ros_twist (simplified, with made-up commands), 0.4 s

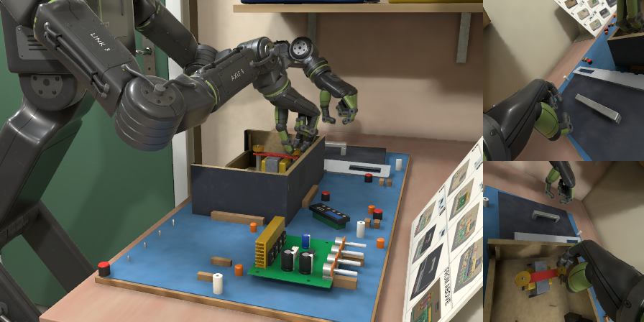R 473 1 93, 0 1 -100, 78 63 0, 12, tips 8 34 122, 25 59 125, 6 64 125, -10 42 56, -22 42 51. L 582 241 86, 13 -12 -98, -75 63 -18, 11, tips 18 -28 106, 18 -66 108, 6 -43 74, -10 -40 66, -22 -39 60. Base. Camera 500 -1087 390, -12 95 -29, 99 12 -1

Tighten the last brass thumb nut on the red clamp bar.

right_twist: {linear: {x: 0.000, y: 0.001, z: 0.001}, angular: {x: 0.01, y: 0.00, z: -0.04}}
right_gripper: {position: 0.000}
right_thumb: {thumb_x: -0.008, thumb_y: -0.004, thumb_z: 0.004}
right_index: {index_x: 0.000, index_y: -0.003, index_z: 0.001}
right_middle: {middle_x: 0.002, middle_y: 0.003, middle_z: 0.003}
right_ring: {ring_x: 0.001, ring_y: 0.004, ring_z: -0.003}
right_little: {little_x: 0.000, little_y: 0.000, little_z: 0.000}
left_twist: {linear: {x: 0.000, y: 0.000, z: 0.000}, angular: {x: 0.00, y: 0.00, z: 0.00}}
left_gripper: {position: 0.011}
left_thumb: {thumb_x: 0.000, thumb_y: 0.000, thumb_z: 0.000}
left_index: {index_x: 0.000, index_y: 0.000, index_z: 0.000}
left_middle: {middle_x: 0.000, middle_y: 0.000, middle_z: 0.000}
left_ring: {ring_x: 0.000, ring_y: 0.000, ring_z: 0.000}
left_little: {little_x: 0.000, little_y: 0.000, little_z: 0.000}
cmd_vel: {linear: {x: 0.000, y: 0.000}, angular: {z: 0.000}}
